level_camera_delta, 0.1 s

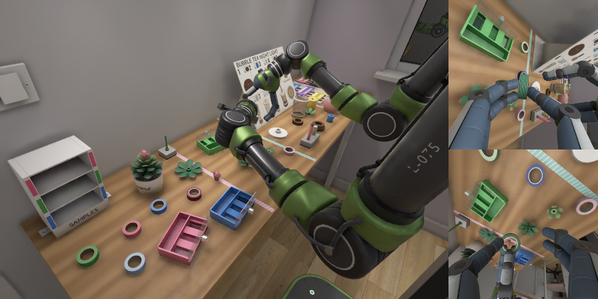R 132 399 789, -24 92 -31, 97 23 -7, 62, tips 0 -40 145, 12 38 146, -12 39 146. L 87 410 733, 12 66 74, 43 -71 56, 11, tips 0 13 144, 12 -14 146, -12 -14 146. Base. Camera 1354, 2 58 82, 100 -4 0

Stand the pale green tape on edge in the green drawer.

R481518531519505490499i500500500 L448509515483509514489t500491496i500508497m500507497
